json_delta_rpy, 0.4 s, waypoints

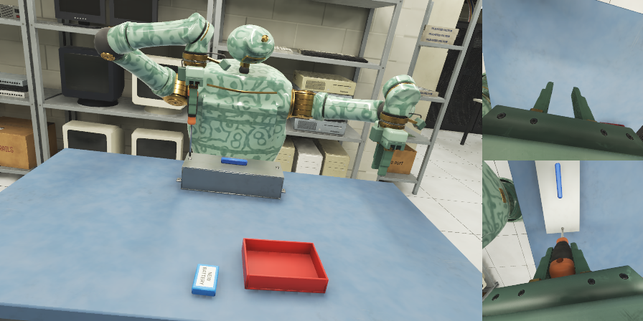R 425 -142 234, 1 0 -100, 99 15 1, 31. L 519 398 149, 0 0 -100, 100 -1 0, 36. Base. Camera 1380 -23 463, -93 4 -36, 0 99 12

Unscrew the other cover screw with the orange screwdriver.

{"right": {"position": {"x": -2.8, "y": 0.4, "z": 0.0}, "rotation": {"roll": 0.2, "pitch": 0.3, "yaw": -51.1}, "grip": 0.00}, "left": {"position": {"x": 0.1, "y": -0.1, "z": -0.1}}}
